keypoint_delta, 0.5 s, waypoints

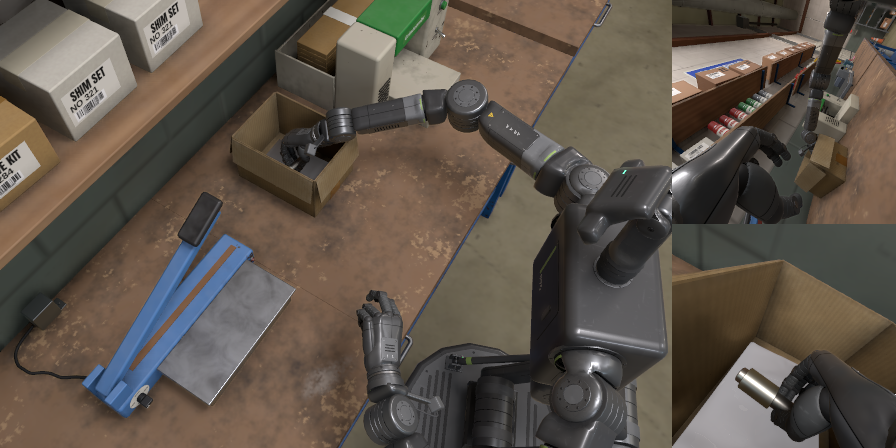R -91 1268 983, -16 98 -15, -84 -5 54, 14, tips 13 29 124, 17 59 125, 3 57 125, -13 56 120, -28 55 109. L 89 1059 461, -34 59 73, -28 68 -68, 44, tips 15 -17 124, 23 -76 126, 6 -76 125, -10 -40 66, -21 -39 60. Camera 1294, 2 85 53, 100 -2 0

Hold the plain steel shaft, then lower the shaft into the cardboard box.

R500500499507501496493500505t500495500i499505500m500504500r500505500l500505500 L500500500499503496502497502t500500500i500500500m500500500r500500499l500500500
